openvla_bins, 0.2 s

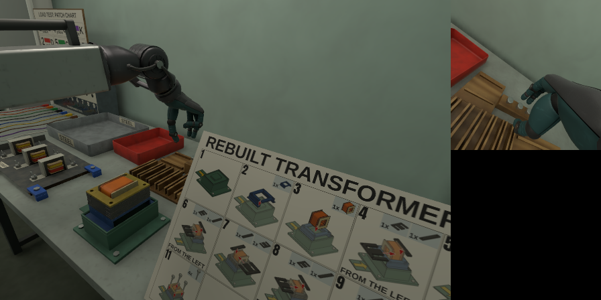R -117 -43 657, -5 91 41, 64 -28 72, 41, tips 15 18 122, 24 74 123, 6 74 123, -9 31 78, -18 32 70. Base. Camera 402, 8 -90 -42

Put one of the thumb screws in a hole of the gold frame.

137 143 159 129 131 133 106 128 125 128 128 126 128 128 127 128 128 128 128 128 128 128 128 128 128
